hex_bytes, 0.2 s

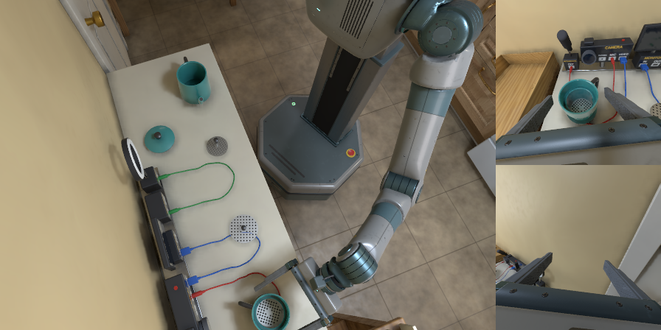R -301 484 729, -63 29 -72, -75 1 66, 128. L 72 962 -36, -67 62 -41, -52 0 86, 128. Base. Camera 1917, 0 94 35, 100 -1 0

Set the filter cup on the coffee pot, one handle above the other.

8008008008008008000007CA8048B1800800800000800800800
